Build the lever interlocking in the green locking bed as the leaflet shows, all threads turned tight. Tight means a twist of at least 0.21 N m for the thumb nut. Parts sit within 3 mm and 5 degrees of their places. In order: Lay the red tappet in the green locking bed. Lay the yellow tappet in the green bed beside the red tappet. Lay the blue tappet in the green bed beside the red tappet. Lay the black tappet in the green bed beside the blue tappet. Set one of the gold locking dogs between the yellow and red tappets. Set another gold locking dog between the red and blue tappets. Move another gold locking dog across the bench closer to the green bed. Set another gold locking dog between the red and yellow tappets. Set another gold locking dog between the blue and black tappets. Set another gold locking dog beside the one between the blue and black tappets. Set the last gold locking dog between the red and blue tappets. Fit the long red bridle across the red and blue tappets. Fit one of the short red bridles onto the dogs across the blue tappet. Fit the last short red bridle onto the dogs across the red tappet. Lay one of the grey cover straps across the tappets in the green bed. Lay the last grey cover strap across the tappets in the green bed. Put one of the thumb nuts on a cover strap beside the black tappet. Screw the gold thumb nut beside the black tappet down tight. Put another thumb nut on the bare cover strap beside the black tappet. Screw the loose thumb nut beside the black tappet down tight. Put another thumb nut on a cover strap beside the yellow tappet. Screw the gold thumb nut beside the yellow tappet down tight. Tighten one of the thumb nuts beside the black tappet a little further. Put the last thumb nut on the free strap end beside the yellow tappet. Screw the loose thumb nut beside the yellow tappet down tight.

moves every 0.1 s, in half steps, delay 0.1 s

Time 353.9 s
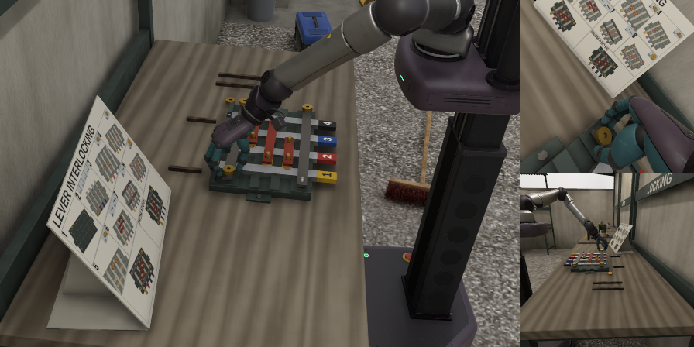C538 R490725547500600501413500451037t515521625i524572625m507573625r490540566l479539559e568614528

R503498503498362499500e421550550
R504498506498364499500
R504498506498364499500
R504498506498364499500e437560553
R502498505500364500500
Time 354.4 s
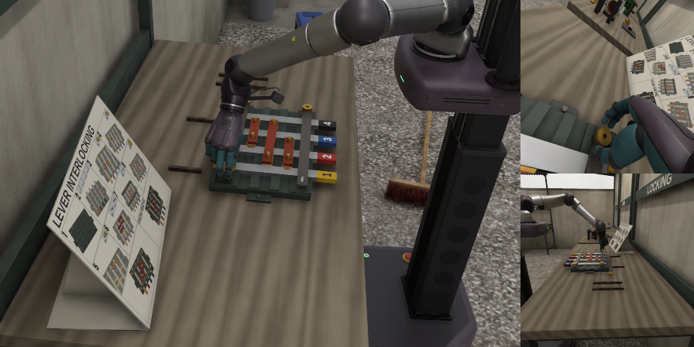C538 R490725547499600500492500400037t515521625i524572625m507573625r490540566l479539559e553624538

R502500505500364500500
R502498505501364498500
R502498505501364498500
R503498503501364498500
R503500503500364500500
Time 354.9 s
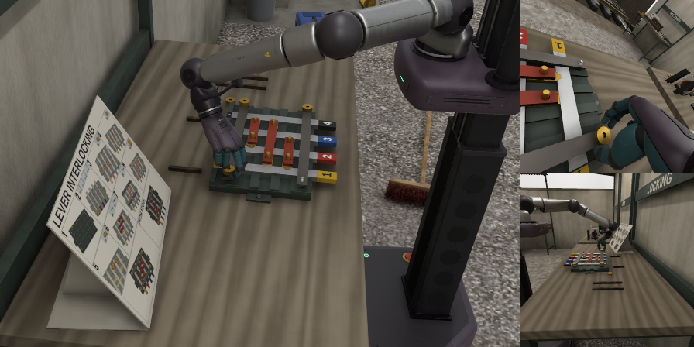C538 R490725547499600500578501438037t515521625i524572625m507573625r490540566l479539559e545637546

R504500502500366500500
R504498502502366501500
R502498501502366501500
R502498501502364501500
R502498501503364499500
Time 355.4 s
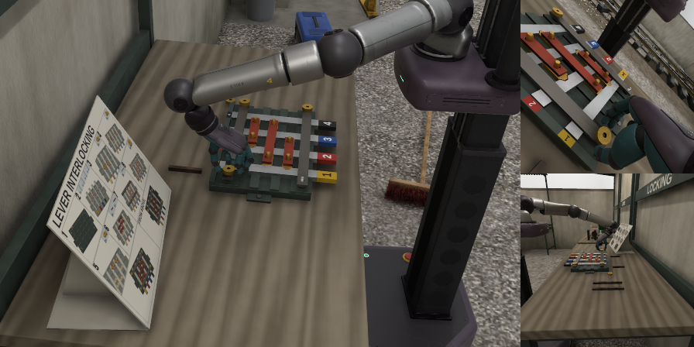C538 R490725547499600499596501529037t515521625i524572625m507573625r490540566l479539559e549646542

R503498499503364499500e592524412
R502498501502364501500
R504498502502364501500
R503494503502388501500
R503494503502428501500
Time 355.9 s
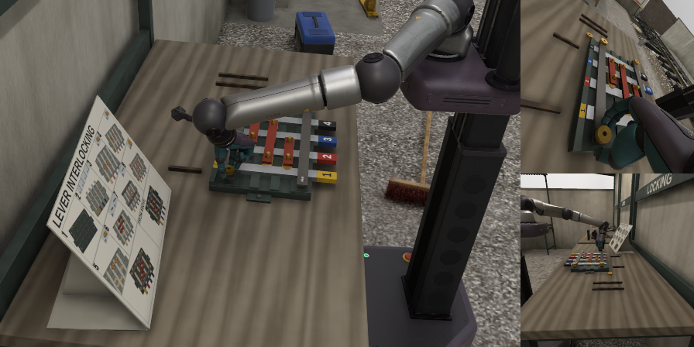C538 R491725547500600499532501595037t515521625i524572625m507573625r490540566l479539559e570649524

hold
hold
hold
hold
Rt500506500i500495500m500495500
hold
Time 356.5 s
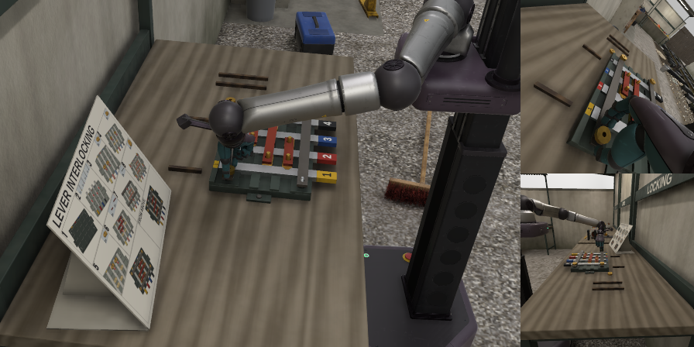C538 R490725547500600500518500598037t515521625i524572625m507573625r490540566l479539559e574649521

Rt500506500i500495500m500495500
Rt500505500i500495500m500495500
Rt500500499i500495500m500495500
Ri500499500m500494500
Rt500505499i500498499m500498499
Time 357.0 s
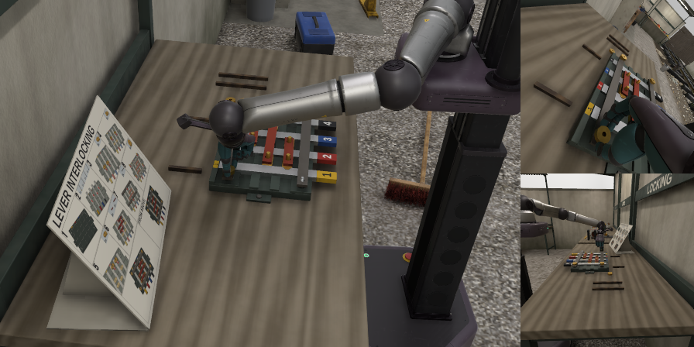C538 R491725547500600500518500598024t515526625i524565626m507565626r490540566l479539559e574649521

Rt501515497i499494498m499496498r500501498l500501499
Rt502523494i499490497m499492496r500500497l501500497
Rt502517495i499492498m499493497r500500497l501501497
R501498503500508500500i499491498m500493497r500500497
R501498503500544500500r500500497l500500498
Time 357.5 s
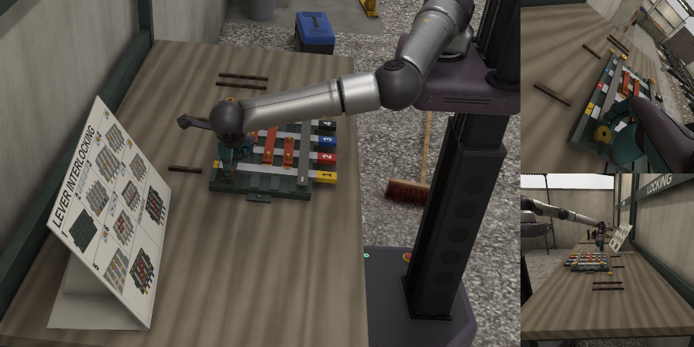C538 R491725547500600500519500598021t515529624i524565625m506564625r490540562l479540556e574649521

R501498503500586500500r500500497l500500498
R501498503500618500500t502517495i498491497r500500497l500500498
R501498503498632499500t503519495i498490497m500492497r500501497l500501498
R503498503498636499500t504521493i498489496m499490496l500501498
R503498503498638499500t504523493r500501498l500501498
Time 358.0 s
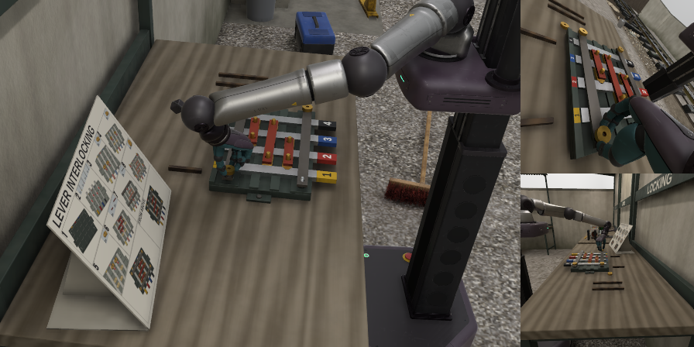C538 R490725547499600500581501559020t514529624i524564625m506564625r490541558l479541553e554648536

R503498503498638499500i498489497
R503496503498640499500i498489497m500491496r499501499l500501499
R503496503496640498500
R503496503496640498500
R504498502496640498500t505523492r500501499
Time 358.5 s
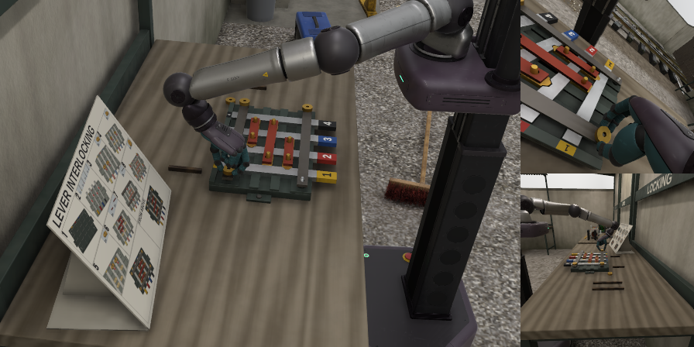C538 R490725547499600500594501466020t513529624i524564625m506563625r490542557l478542551e545642547

R504498502498640499500
R504496502498640499500
R504496502497640501500e532438464
R504496502497640501500
R504496500497638501500
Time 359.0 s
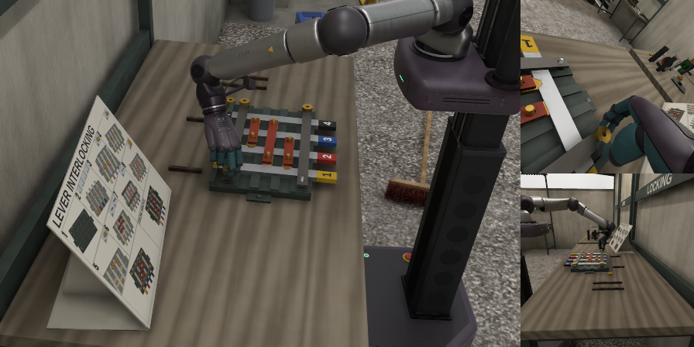C538 R490725547499600500523500403020t514529624i524565625m506563625r490543556l478542551e549629542

R504496500498638499500
R504496500498638499500e565442448
R504496500500640500500
R504496500500640500500e587454438
R504496500499640502500
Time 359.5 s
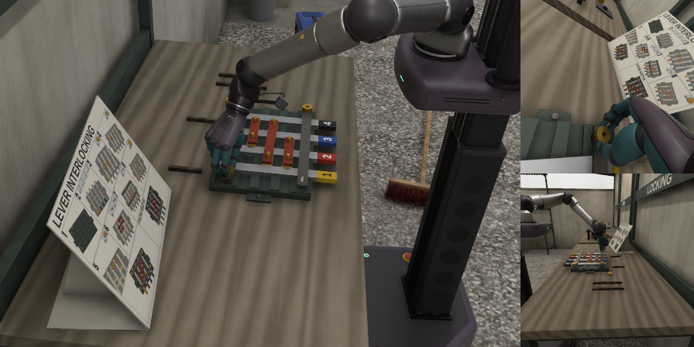C538 R490725547500600500432500427020t514528624i524564625m506563625r490543556l478542551e562617532

R504496500499640502500
R504496500499640502500
R503496499499640502500
R502496501499640502500t509524493r500501500
R502496501500632500500t512524493e470448548
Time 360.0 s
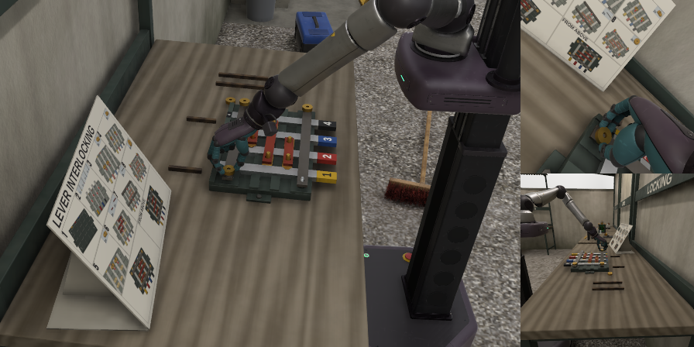C538 R490725547499600499401499516020t508528624i524562625m506564625r490543556l478542551e571605529

R504496502500596500500t515524492
R506496501501554498500
R505496502503522499500
hold
Rm500487495
